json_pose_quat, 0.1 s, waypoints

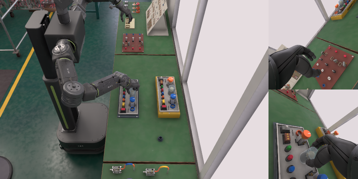R 443 -235 59, 1 0 -100, 77 63 1, 34, tips 12 14 104, 20 60 104, 4 61 104, -9 36 47, -18 35 42. L 391 360 191, 0 0 -100, -97 26 0, 36, tips 13 -15 105, 20 -64 106, 6 -64 105, -9 -34 55, -18 -33 50. Base. Camera 449 -1174 1090, 0 68 -74, 100 0 1
{"right": {"position": [0.443, -0.235, 0.059], "rotation": [0.004, 0.428, 0.904, 0.002], "gripper": 0.034, "thumb": [0.012, 0.014, 0.104], "index": [0.020, 0.060, 0.104], "middle": [0.004, 0.061, 0.104], "ring": [-0.009, 0.036, 0.047], "little": [-0.018, 0.035, 0.042]}, "left": {"position": [0.391, 0.360, 0.191], "rotation": [0.000, -0.609, 0.793, -0.001], "gripper": 0.036, "thumb": [0.013, -0.015, 0.105], "index": [0.020, -0.064, 0.106], "middle": [0.006, -0.064, 0.105], "ring": [-0.009, -0.034, 0.055], "little": [-0.018, -0.033, 0.050]}, "base": [0.000, 0.000, 0.000]}

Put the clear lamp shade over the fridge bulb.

{"right": {"position": [0.443, -0.237, 0.059], "rotation": [0.000, 0.424, 0.906, 0.003], "gripper": 0.036, "thumb": [0.012, 0.013, 0.104], "index": [0.020, 0.061, 0.105], "middle": [0.004, 0.062, 0.104]}, "left": {"position": [0.393, 0.359, 0.191], "rotation": [0.000, -0.609, 0.794, 0.000], "gripper": 0.037, "thumb": [0.012, -0.014, 0.105]}}
